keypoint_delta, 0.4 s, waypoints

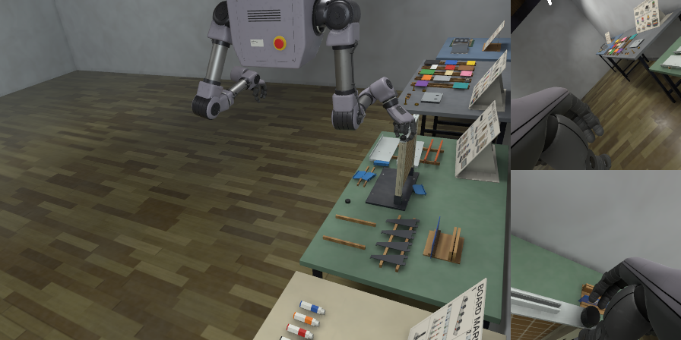R 546 752 1519, -1 100 0, 66 0 -75, 36, tips 15 21 125, 23 72 126, 5 72 125, -11 40 66, -27 38 60. L -43 660 1913, 4 96 27, -58 24 -78, 25, tips 15 -27 124, 22 -67 125, 5 -66 125, -11 -40 66, -27 -38 59. Base. Camera 1095, -5 49 87, 99 10 0

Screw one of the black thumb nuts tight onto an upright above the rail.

R502500500488500473513500528t500500500i500500500m500500500r500500499l500500500 L500500500497502496502500503t500500500i500499500m500500500r500500500l500500500 B500500500
